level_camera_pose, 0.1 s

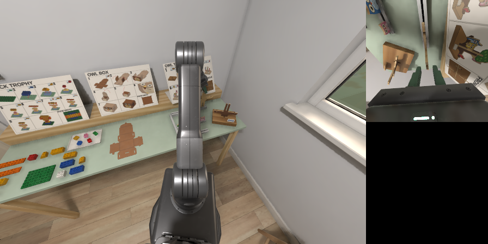R 167 524 819, 39 91 14, -33 0 94, 30. Base. Camera 711, 0 73 68, 100 0 0
R542631455539591514467500594030 B500500500

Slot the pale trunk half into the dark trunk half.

R542635455
